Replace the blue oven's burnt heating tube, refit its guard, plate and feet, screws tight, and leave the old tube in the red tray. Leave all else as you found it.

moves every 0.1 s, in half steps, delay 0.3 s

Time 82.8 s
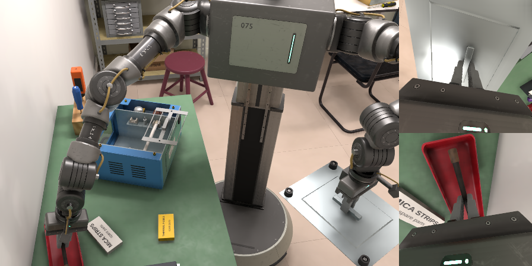C542 R399756396472595488413469462010e435657455 L601711404500600500419500442014e652613420

hold
hold
hold
hold
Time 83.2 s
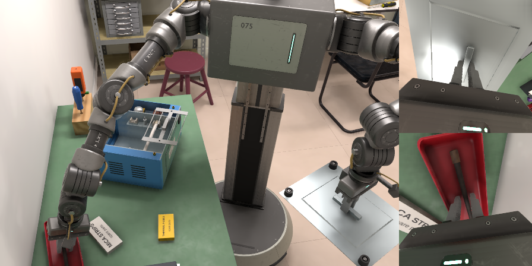C542 R399759396472595488413469462024e438661455 L601711404500600500419500442014e652613420

hold
R500480500
R499460502
R499434502e460434504
R503422504500500500506
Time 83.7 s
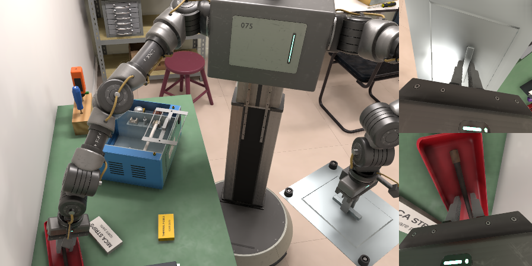C542 R399759396471595488413469462024e437661455 L601711404500600500419500442014e652613420

R511406510
R519404521501496498500
R528424530503484495500
R534454535504470493500
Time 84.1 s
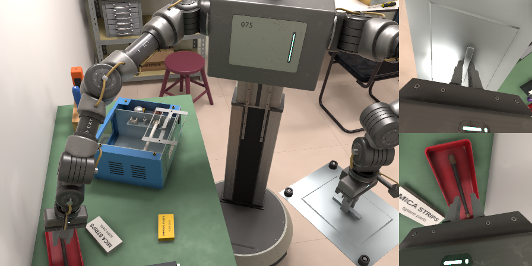C542 R400745397471595487413468462030e428647458 L601711404500600500419500442014e652613420

R545474545506462492500
R553476551506460492500
R557476555506460492500e462462544 Le500500500
R559474556506460492500
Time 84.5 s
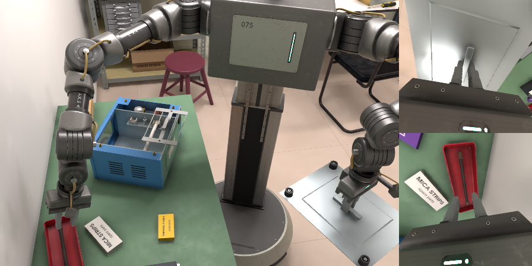C542 R406733403477596485419472448030e418635466 L601711404500600500419500442014e652613420

R561474557508460493500
R560474559508458493500
R558474558508458493500
R556474557508460493500
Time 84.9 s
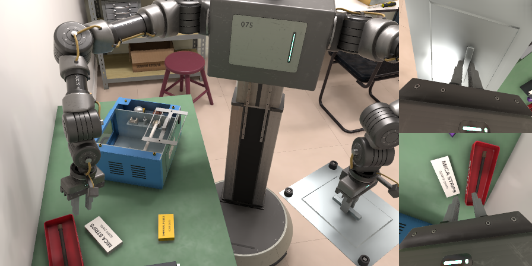C542 R417729414485598484435478427030e411629474 L601711404500600500419500442014e652613420

R556476557510460494500
R558476558509460496500e491474518
R557474560511460496500
R557474560511460496500
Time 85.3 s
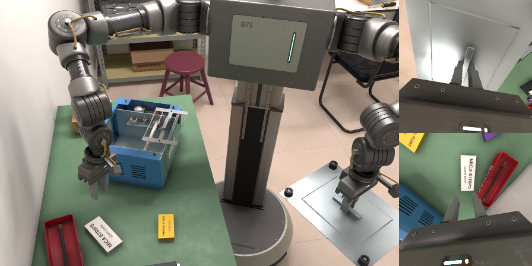C542 R428724425493599486456484411030e407625481 L601711404500600500419500442014e652613420

R555474559511460496500
R553476555510460498500
R543480548510460498500
R538484541509460500500
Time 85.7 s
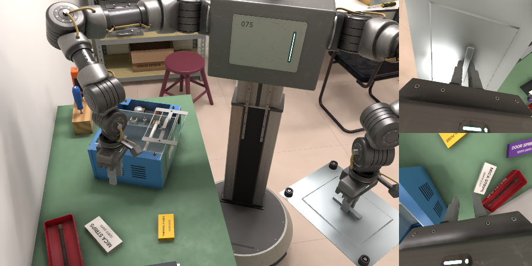C542 R439719436498600491481491402030e406620483 L601711404500600500419500442014e652613420

R539484542509466500500
R546482547507472499500e513480488
R544484546506478501500
R535490538504484500500
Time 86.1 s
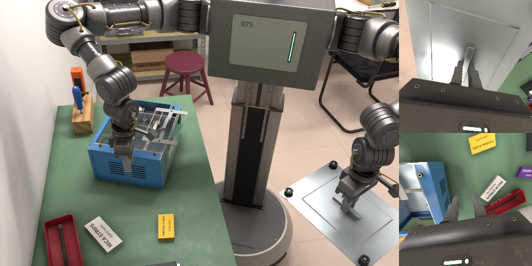C542 R447715445500600497507497400030e407618482 L601711404500600500419500442014e652613420

R521494521
hold
R499500502
R497500501500498500500
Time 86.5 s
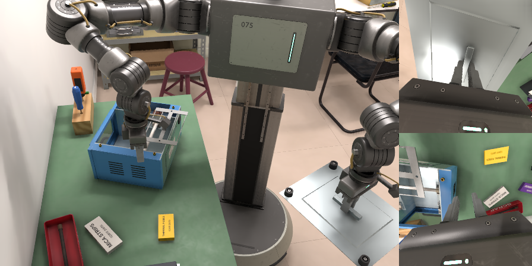C542 R454713452500600499518499402030e408615480 L601711405500600500419500442014e652613420

hold
R500500500
hold
B500500498
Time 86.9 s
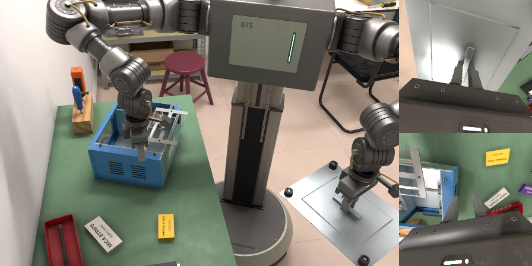C542 R454713452500600500519500402030e408615480 L601711404500600500419500442014e652613420

B499500490
B497500479
R498500504500502500500 L497496501 B495500466
B494500456
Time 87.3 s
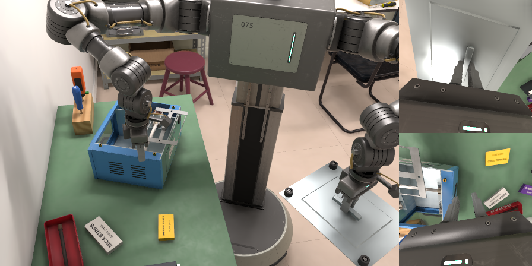C542 R454713453500600500518500402030e408615482 L600711404500600500418500443014e651613419

R497500505 L494496504 B493500447
B493500439
R499500502 B492501431
B491501426
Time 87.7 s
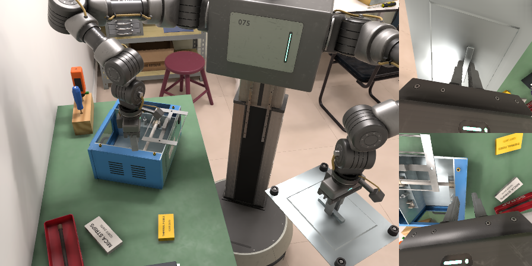C542 R445713468500600500506500400030e403615502 L584711402500600500412500453014e637613410

L499496502 B490501423
R500498504 B489501420
B489501419
B490501420
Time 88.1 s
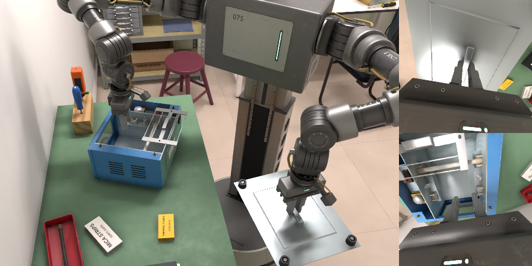C542 R434713496500600500484500401030e401615538 L556711402500600500404500473014e610613399

B490501423
B490501426
B491501432
B493501439
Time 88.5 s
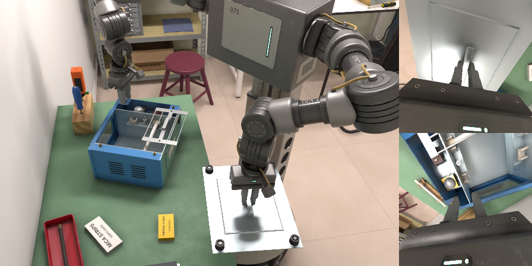C542 R430713530500600500462500408030e407615579 L526711410500600500400500496014e578613394

B494501447
R501500498 L501498498 B495500457
B496500468
R502500496 L504498497 B497500479
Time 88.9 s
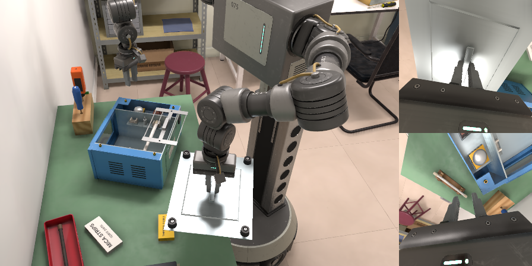C542 R432713556500600500445500416030e419615608 L505711420500600499401500514014e552613395

B498500490
R500498496 L504498497
hold
hold
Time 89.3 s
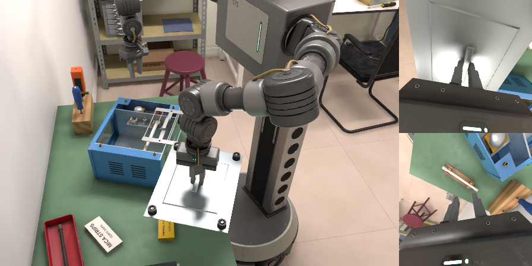C542 R434713566500600500440500420030e425615618 L498711425500600499402500521014e543613397

hold
R501500503
hold
hold
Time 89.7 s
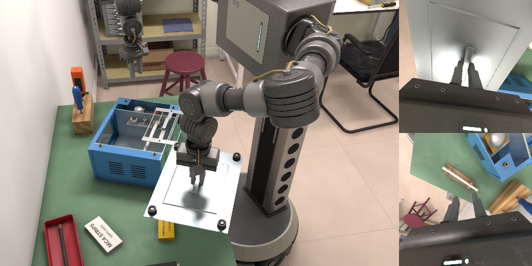C542 R434713565500600500440500420030e424615618 L498711424500600500402500521014e544613397

hold
R502506501500492500500
R504516502500484500500
R504528504500474500500
